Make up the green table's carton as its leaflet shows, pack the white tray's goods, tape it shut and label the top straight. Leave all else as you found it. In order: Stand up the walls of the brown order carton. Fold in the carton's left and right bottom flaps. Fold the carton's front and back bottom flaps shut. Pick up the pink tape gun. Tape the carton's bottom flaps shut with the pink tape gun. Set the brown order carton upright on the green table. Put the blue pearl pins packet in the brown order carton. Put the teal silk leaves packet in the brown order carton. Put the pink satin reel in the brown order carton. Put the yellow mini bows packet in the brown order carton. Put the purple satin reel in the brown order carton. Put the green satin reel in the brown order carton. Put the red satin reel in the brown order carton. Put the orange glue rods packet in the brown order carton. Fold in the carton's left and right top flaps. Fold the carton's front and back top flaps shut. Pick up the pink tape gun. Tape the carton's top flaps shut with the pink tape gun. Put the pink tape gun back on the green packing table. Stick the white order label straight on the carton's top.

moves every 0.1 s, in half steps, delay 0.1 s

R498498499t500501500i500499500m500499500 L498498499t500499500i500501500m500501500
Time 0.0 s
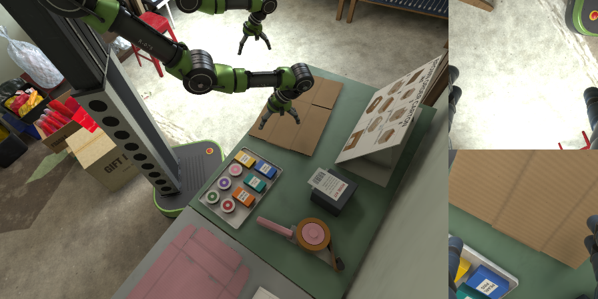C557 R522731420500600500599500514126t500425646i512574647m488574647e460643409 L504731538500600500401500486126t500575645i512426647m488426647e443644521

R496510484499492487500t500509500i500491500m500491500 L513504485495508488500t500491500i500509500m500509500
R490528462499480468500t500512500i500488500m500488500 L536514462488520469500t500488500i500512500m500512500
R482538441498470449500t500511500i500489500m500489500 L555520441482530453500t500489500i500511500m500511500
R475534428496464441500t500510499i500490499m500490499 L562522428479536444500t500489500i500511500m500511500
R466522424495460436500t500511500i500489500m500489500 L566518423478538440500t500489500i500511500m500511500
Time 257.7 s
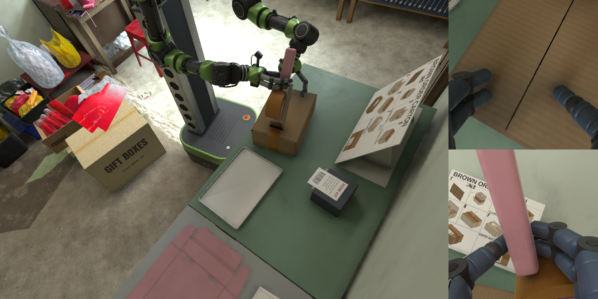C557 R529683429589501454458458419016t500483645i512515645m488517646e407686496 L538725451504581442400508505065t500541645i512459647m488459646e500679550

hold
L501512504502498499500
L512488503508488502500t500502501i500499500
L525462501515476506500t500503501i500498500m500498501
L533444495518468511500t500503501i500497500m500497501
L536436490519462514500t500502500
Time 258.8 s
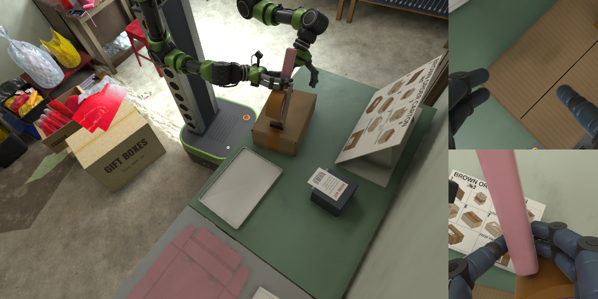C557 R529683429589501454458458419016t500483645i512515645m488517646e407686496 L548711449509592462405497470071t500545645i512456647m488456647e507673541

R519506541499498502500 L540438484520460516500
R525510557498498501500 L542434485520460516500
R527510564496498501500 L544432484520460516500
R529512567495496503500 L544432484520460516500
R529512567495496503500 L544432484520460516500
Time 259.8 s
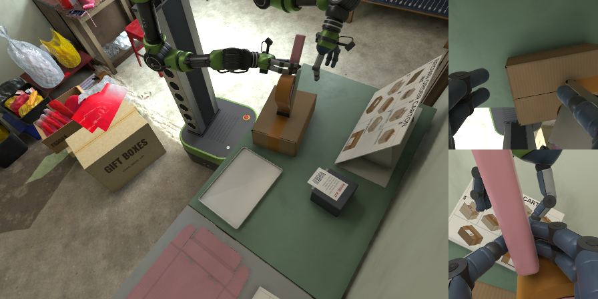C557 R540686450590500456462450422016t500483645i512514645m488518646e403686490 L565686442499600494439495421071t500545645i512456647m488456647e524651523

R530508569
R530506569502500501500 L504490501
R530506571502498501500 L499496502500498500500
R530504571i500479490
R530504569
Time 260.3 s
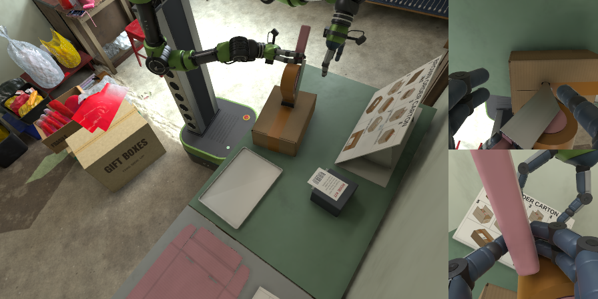C557 R547686464590500455462447424016t500483645i512514645m488518646e405686485 L568681442495600499447497416071t500545645i512456647m488456647e525648521

R530504569504500499500
R530504569
R530504569502500499500
R530506569500500500500
R531514567488500507500
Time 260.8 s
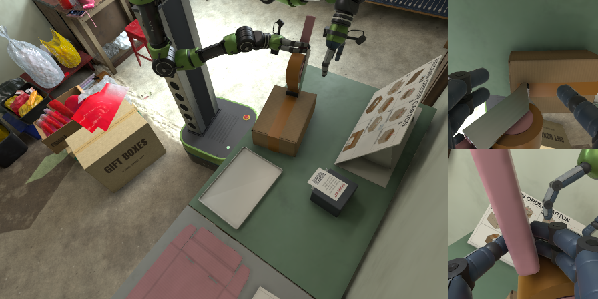C557 R554687477589500455462446424016t500483645i512514645m488518646e412687483 L568681442496600499447496416071t500545645i512456647m488456647e525648521

R529520565475500514500
R527524560466500517500
R525524557463500519500
R522524552462500518500
R520524547459500519500 L494504500500498500500
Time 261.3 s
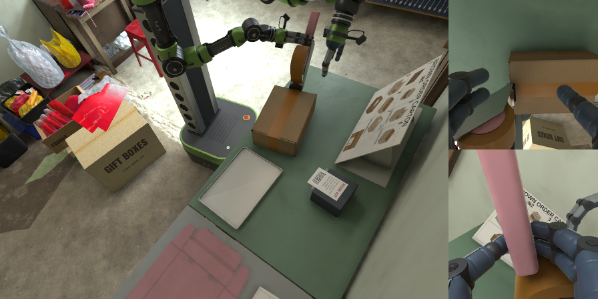C557 R560691489589501455469428437015t500483645i512516645m488515645e422688484 L568681442495600499447496416071t500545645i512456647m488456647e525648521

R518522545457500519500i500477489m500475487 L474532490503492503500
R517530542459500519500 L448562479509482507500
R516540540463500519500 L429588471511476512500
R516548538468500516500 L420598469511474512500
R515556535470500516500 L419602470511474512500
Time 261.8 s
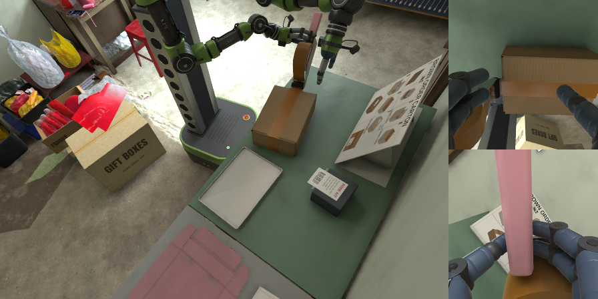C557 R564698498589500455480411460015t500482645i512515645m488514645e430687487 L560692439491600503455498411071t500545645i512456647m488456647e520651520

R513560533471500515500 L417602470512472510500
R513562533471500515500 L415600471510472509500
R512562531471498515500 L414598473510472509500
R510562530471500515500 L425592478506476508500
R509560526471500515500 L440584483504480507500
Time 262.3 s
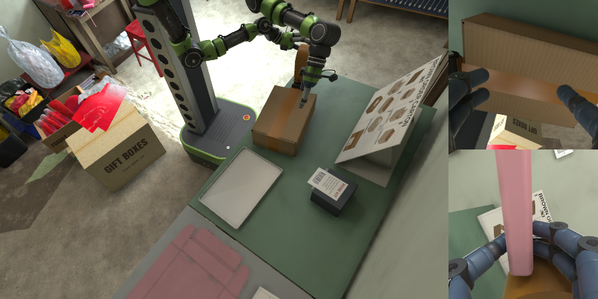C557 R567711504589500455489403478015t500482645i512515645m488514645e437686491 L543713433483598509473504404071t500545645i512456647m488456647e512655519

R507542519 L463570491
R503522511 L482552497
L494538500
L496530501
R498498501497500503500 L497520503
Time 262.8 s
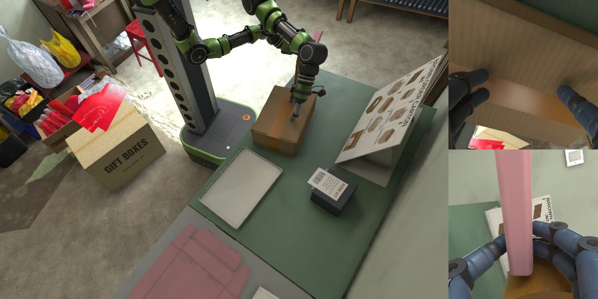C557 R568718507589500455494401488015t500482645i512515645m488514645e441685493 L537725431479597508480504402071t500544645i512456647m488456647e510655518

L496518505
hold
R501498498498500501500 Lt500503501
R501498498
Rt500531484i500478490m500476488 Lt500504501
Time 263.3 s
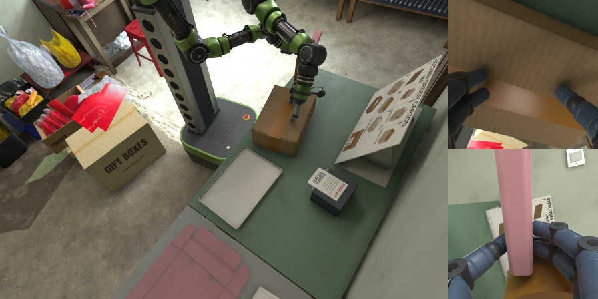C557 R568718508589500455495401489015t500482645i512515645m488514645e441685494 L537725430480598507480503402070t500543645i512455646m488456647e510655517

R497496495499500502500 Li500501501
R493494490501498504500 L498518506504500501500t500505501
R488492482502498507500 Li500502501
R486492477504496509500 Lt500506501
R487494480499498510500
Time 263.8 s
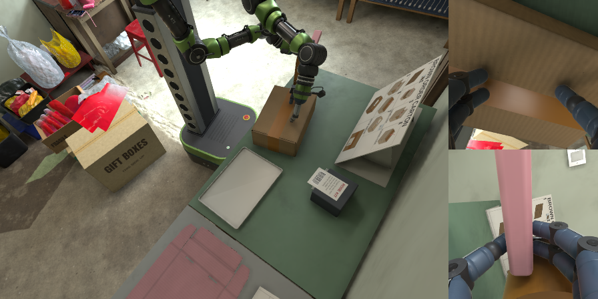C557 R567718506590503456497401487015t500482645i512515645m488514645e439686492 L537725430479598507480503402070t500543646i512456646m488456647e511654517

R491498487493498509500
R496502493487500509500 Lt500507500
R497506495483500510500
R498506493483500510500 L496518505t500507500
Lt500507500
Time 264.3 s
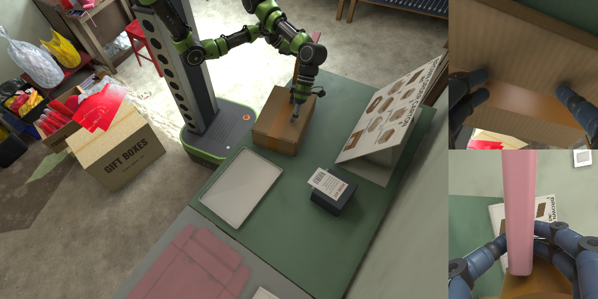C557 R566718505590506457503400492015t500482645i512516645m488514645e439686492 L537725431479598507480503402071t500544645i512457646m488456647e511654517

R496506493
R495514494
R495522494 Li500499501
R497528495 Li500498501
R497530495t500531482i500476489m500478489
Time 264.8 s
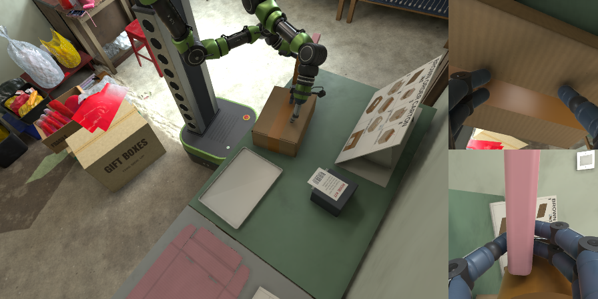C557 R566721504590506457504400495016t500482645i512516645m488513645e439686492 L537725430479598507480503402072t500546645i512458646m488456647e510655517

R497532495495502503500 Li500497502
R495526494 Lt500504501
R495518494 Li500496502
Li500495501
hold
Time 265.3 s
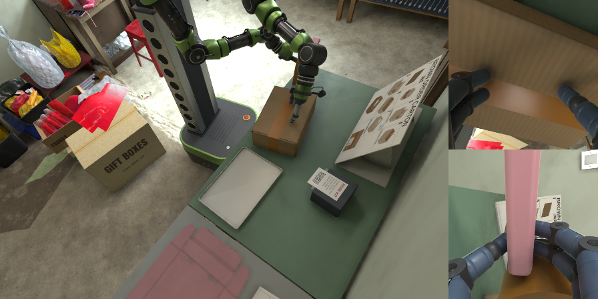C557 R566725504590506456504400496016t500482645i512516645m488513645e440685493 L537725430479598508480503402071t500546646i512458647m488456647e510654517

Lt500504500i500495500
Lt500504500i500494500
R498502493
R498512493
R496516493498500501500 Lt500504500i500494501
R492498485509500496500 Li500493501
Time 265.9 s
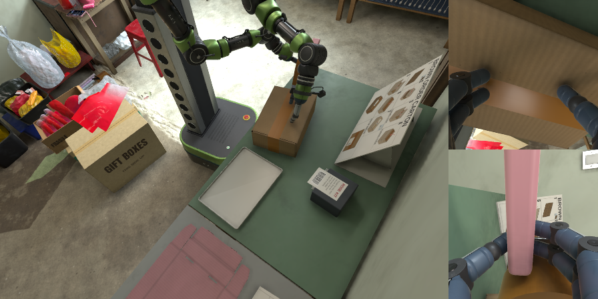C557 R566727504590506456504400495016t500482645i512516645m488513645e441685493 L537725430479598507480503402071t500545646i512458646m488456647e510655517

R488472478522500490500
R484450468531500486500
R483440464534500483500
R480438461536500483500 Lt500504500i500492500
R481440459536500483500m500479490
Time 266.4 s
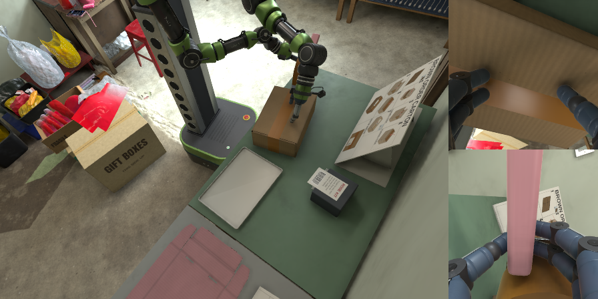C557 R564719499590506458494404474016t500482645i512516645m488513645e432687488 L537725430479598507480503402071t500545645i512457647m488456647e510654517

R479442457536500483500 Lt500504500
R478444452537500481500
R475446449537500481500
R474450447537500481500 Li500492501
R474454447536500483500
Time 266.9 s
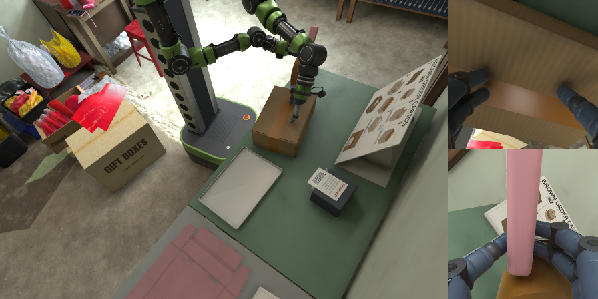C557 R559708490591506459482417448016t500482645i512516645m488513645e421688484 L537725430479598507480503402071t500545645i512456646m488456647e510655517

R472458444536502483500
R473462442537502481500 Lt500505501
R473466442534502483500
R479476457522500488500
R488488476
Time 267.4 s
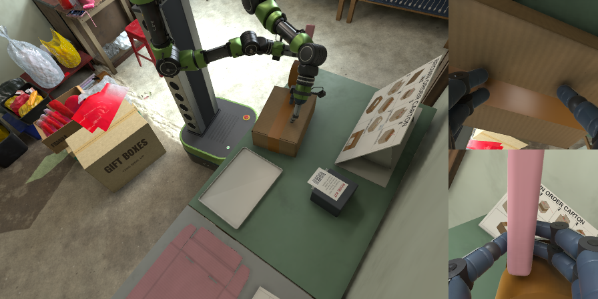C557 R554700480592504460472436428016t500482645i512516645m488513645e412687483 L537725430480598507480503402072t500545646i512455647m488456647e511654517

R500492506t500532482m500480491
R514488531 L500512508t500506501i500491501m500498500
R523482550 L513478512502506499500t500507500
R527478558 L532440518499512496500i500492500
R520484545m500477489 L557406520496520493500i500500499
